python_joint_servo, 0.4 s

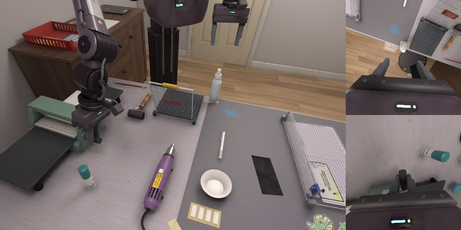R joints -54 132 11 77 -45 19 75, 520 -558 81, 8 -22 -97, 65 -73 22, 19. L joints 132 6 -113 94 -69 40 147, 448 -25 270, 0 0 -100, -50 -87 0, 77. Torso joints 689. Camera 995 -544 564, -64 36 -67, 47 88 2
right.servo_j([-0.940, 2.303, 0.194, 1.349, -0.792, 0.328, 1.308])
right.gripper.move(0.019)
left.servo_j([2.304, 0.107, -1.969, 1.644, -1.202, 0.696, 2.568])
left.gripper.move(0.077)
torso.move(0.689)

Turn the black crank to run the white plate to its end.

right.servo_j([-0.669, 2.268, 0.124, 1.599, -0.912, 0.272, 1.354])
right.gripper.move(0.016)
left.servo_j([2.304, 0.112, -1.969, 1.649, -1.201, 0.694, 2.569])
